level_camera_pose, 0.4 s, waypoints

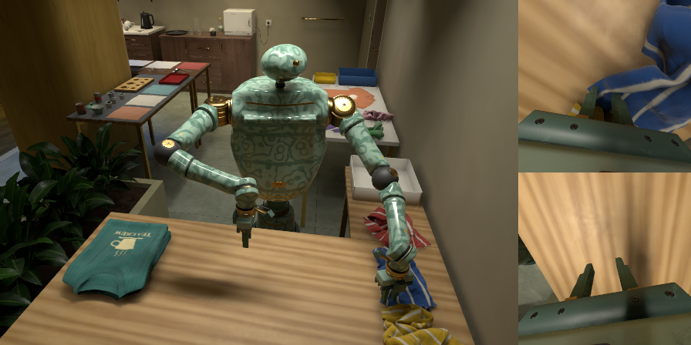R -44 847 955, 0 100 -1, -15 -1 -99, 40. L 440 986 817, 0 100 0, 97 0 23, 26. Base. Camera 1801, 0 51 86, 100 0 0
R489712489500600499485499401040 L610747454500600500597500523026 B500500500

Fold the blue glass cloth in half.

L612747455500600500597500524014
